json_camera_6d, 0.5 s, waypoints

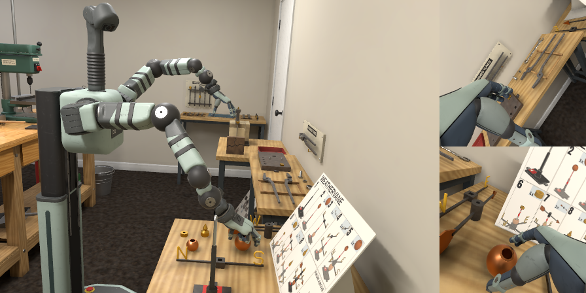R 76 300 1125, 5 82 57, 96 11 -26, 72, tips 13 -4 105, 19 79 107, 5 82 105, -9 34 55. L 15 -150 1681, -6 97 23, -98 -10 18, 81, tips 13 10 103, 18 -89 104, 3 -89 105, -11 -90 102. Base. Camera 582, 5 -97 -23
{"right": {"position": [0.076, 0.300, 1.125], "rotation": [0.278, -0.556, 0.783, 0.959, 0.115, -0.259], "gripper": 0.072, "thumb": [0.013, -0.004, 0.105], "index": [0.019, 0.079, 0.107], "middle": [0.005, 0.082, 0.105], "ring": [-0.009, 0.034, 0.055]}, "left": {"position": [0.015, -0.150, 1.681], "rotation": [-0.196, 0.212, -0.957, -0.979, -0.101, 0.178], "gripper": 0.081, "thumb": [0.013, 0.010, 0.103], "index": [0.018, -0.089, 0.104], "middle": [0.003, -0.089, 0.105], "ring": [-0.011, -0.090, 0.102]}, "base": [0.000, 0.000, 0.000]}

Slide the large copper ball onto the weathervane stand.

{"right": {"position": [0.075, 0.308, 1.131], "rotation": [0.280, -0.548, 0.788, 0.959, 0.121, -0.256], "gripper": 0.064, "thumb": [0.013, 0.001, 0.105], "index": [0.020, 0.076, 0.105], "middle": [0.005, 0.076, 0.105], "ring": [-0.009, 0.033, 0.055]}, "left": {"position": [0.015, -0.151, 1.682], "rotation": [-0.196, 0.212, -0.957, -0.979, -0.101, 0.178], "gripper": 0.081, "thumb": [0.013, 0.010, 0.103], "index": [0.018, -0.089, 0.104], "middle": [0.003, -0.089, 0.105], "ring": [-0.011, -0.090, 0.102]}, "base": [0.000, 0.000, 0.000]}
